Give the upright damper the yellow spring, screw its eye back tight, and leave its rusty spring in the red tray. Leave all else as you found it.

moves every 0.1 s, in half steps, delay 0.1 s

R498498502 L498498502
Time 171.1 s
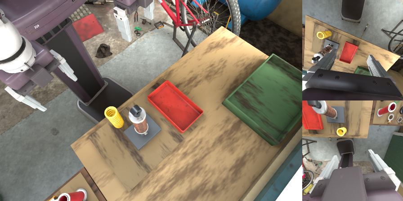C565 R435593299501600500441500419094e401481327 L486587348500600499559500581094e456483390

B504496500
B513487500
B523477500
B530470500
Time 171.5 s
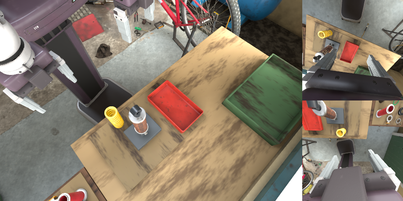C565 R436592294501600499441500419094e402481320 L487587343500600498559501581094e458483383

B530470499
B524476499
B513487500
hold
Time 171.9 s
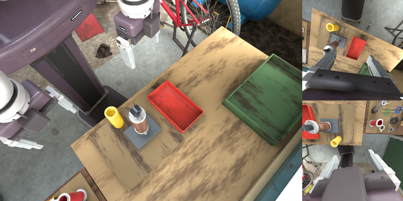C565 R439594275500600501441501419094e404481306 L490588324500600500559500581094e460483369

hold
hold
hold
hold
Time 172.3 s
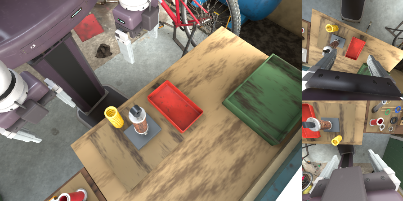C565 R438593279501600499441500419094e404481306 L489587329500600499559501581094e460483369

hold
hold
hold
hold
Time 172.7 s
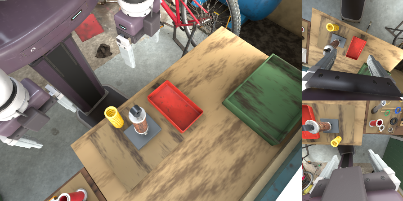C565 R439593278501600500441500419094e404481306 L489587327500600499559500581094e460483369

R481510496 L497508482500524500460
R463524487 L494520456500550500460
R458528484 L491526443500572500474
R464522484500500502500 L489524443500586500500
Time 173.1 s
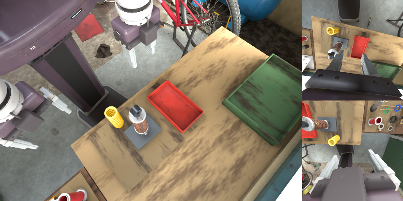C565 R433597276501600500441501419094e404483304 L488591320500600500582500557047e461487363

R477512494 L488524447500592500500
L490522449498592500500
L493522451498592500500
L491522451498594500500
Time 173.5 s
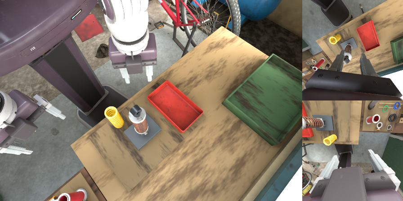C565 R430599275500600500441500419094e403483302 L486596307500600500600500491047e462494354

L490524445498594500500
L491526443498588500500
L492524449498570500500
L493516461498550500500
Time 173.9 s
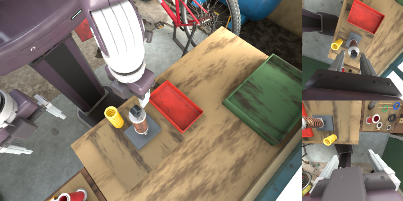C565 R430599274500600500441500419094e403483302 L484602295500600500575500434047e462502345

L496508480498526500500
hold
hold
hold
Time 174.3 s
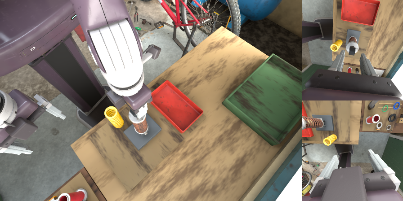C565 R430599275500600500441500419094e403483302 L484603293500600500567500425047e462505343

L498498502
hold
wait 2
R499496504 L499496504
L499496506
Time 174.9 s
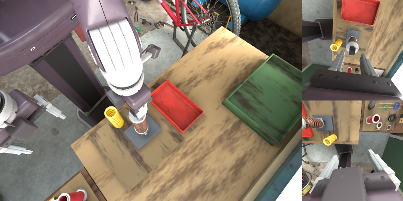C565 R430599275500600500441500419094e403483302 L484603292500600500567500426047e462504343

hold
hold
hold
L496518503500502500500
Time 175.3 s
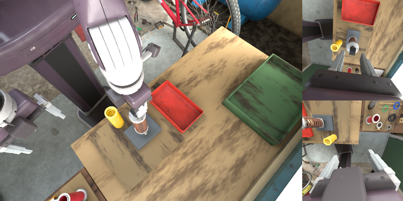C565 R430599275500600500441500419094e403483302 L484603293500600500567500426047e462504344

L497536505
L497542505
L498538502
L498528502
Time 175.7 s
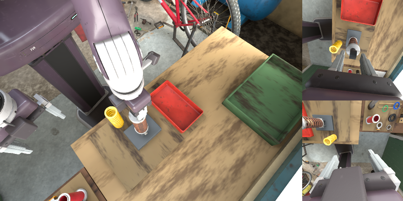C565 R430599275500600500441500419094e403483302 L483612293500600500566500425047e463509341

L498518502
R499498504
L501500504
hold
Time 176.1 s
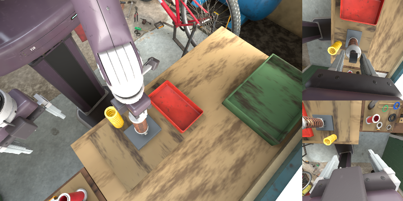C565 R430599275500600500441500419094e403483303 L483614293500600500566500425047e463510340

L500498502500500500460
L498498502500500500460
L498498502500500500461
hold
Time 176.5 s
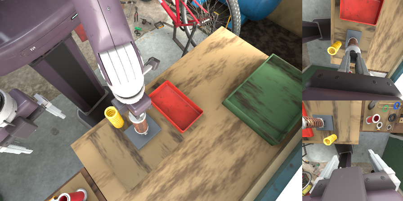C565 R430599275500600500441500419094e403483303 L484614293500600500566500425020e463510340

L499498504500476500500
L499498504500434500500
L499498504500428500500
L499498504502460500500
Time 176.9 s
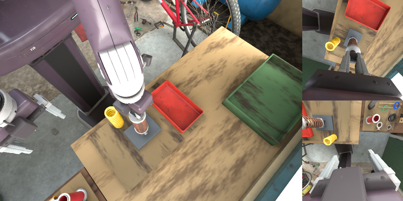C565 R430599275500600500441500419094e403483303 L484614293500600499588500452020e463510340

hold
hold
L499498504502454500500
L499498504502406500500
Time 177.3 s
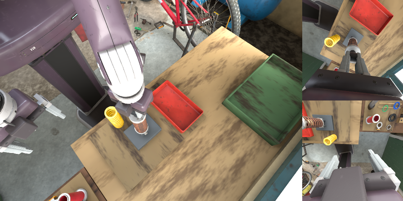C565 R430599275500600500441500419094e403483303 L484614293500600499595500469020e463510340

L499498504502390500500
L499496504502390500500
L499496504502390500500
L499496504502390500500
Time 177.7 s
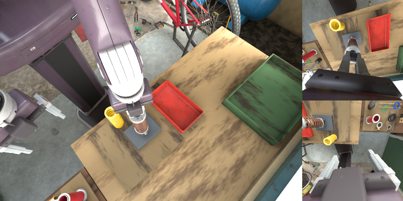C565 R430599275500600500441500419094e403483303 L483614293500600499587500550020e463510340

L499496504502388500500
L499496504502388500500
L499496504502390500500
L499494504502390500500
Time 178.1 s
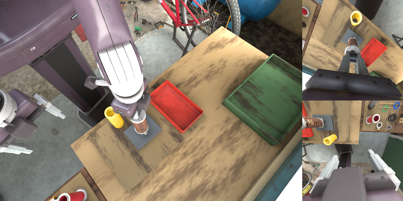C565 R430599275500600500441500419094e403483303 L483614293500600499531501595020e463510340

L501494504502390500500
L499494504502390500500
L499494504502388500500
L499494506502388500500
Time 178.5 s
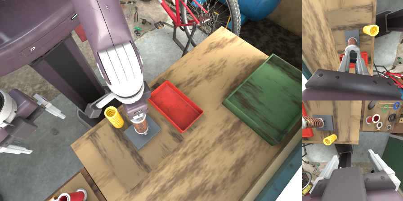C565 R430599275500600500441500419094e403483303 L483614293500600499441501581020e463510340

L499494506502390500500
L499492506502390500500
L499492506502388500500
L499492506502396500500
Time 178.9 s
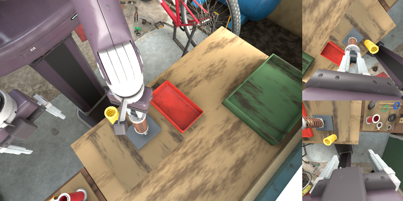C565 R430599275500600500441500419094e403483303 L483614293500600499401500510020e463510341

L499492506502436500500
L499492506502478500500
hold
hold
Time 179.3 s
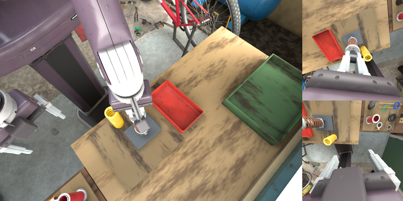C565 R430599275500600500441500419094e403483303 L484614293500600499402500481020e463510341

L499492506502500500527
hold
hold
hold
L500500500500510502500
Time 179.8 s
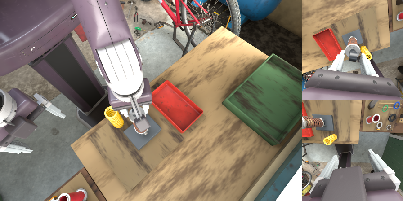C565 R430599275500600500441500419094e403483303 L483613293500600499402500481047e463510341

L500500500500548502500
L498500502500590500500
L499500504500610500500
L499498504500614500500
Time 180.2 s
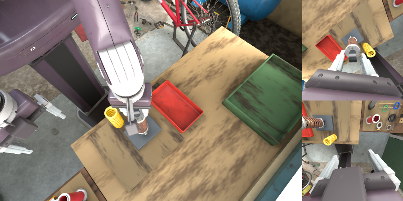C565 R430599275500600500441500419094e403483303 L483613293500600500404500527047e463510341

L499498504500612502500
L498498502500612502500
L500500502498614502500
L500500502498614500500
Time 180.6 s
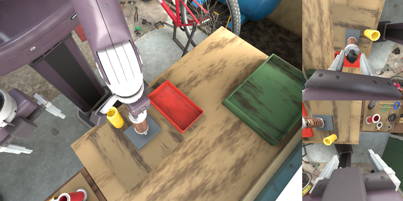C565 R430599275500600500441500419094e403483303 L483613293500600500457500590047e463510341

L499498504500612500500
L499498504500612500500
L498498502500614502500
L500498502500614502500
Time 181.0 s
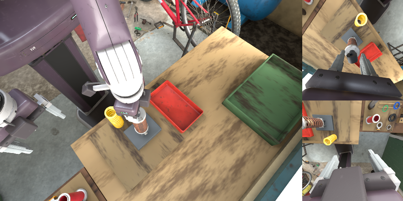C565 R430599275500600500441500419094e403483303 L483614293500600500540500592047e463510341

L500498502500612500500
L500498502498612500500
Re498500500 L498498502498612502500e503496495
L499500504500612500500
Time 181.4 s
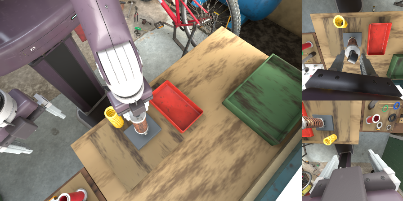C565 R430599275500600500441500419094e403483303 L483614293500600499596500530047e463510340

L499500504500614500500
L498500502500614500500
L500498502500612500500
L501498504500612500500
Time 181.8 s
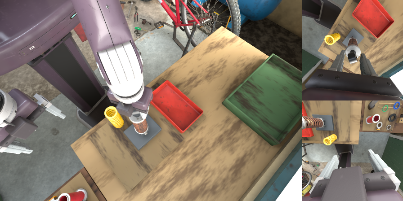C565 R430599275500600500441500419094e403483303 L483614293500600500585500447047e463510340

L499498504500614502500
L498498502498606502460
L500498502498566500460
L500498502500522498460
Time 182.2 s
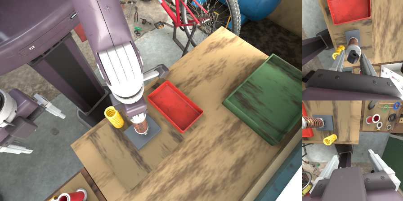C565 R430599275500600500441500419094e403483303 L483614293500600500522500403030e463510340

L499498504500502500490
L499498504500492500490
L499498504500452498490
L499498504500410498500
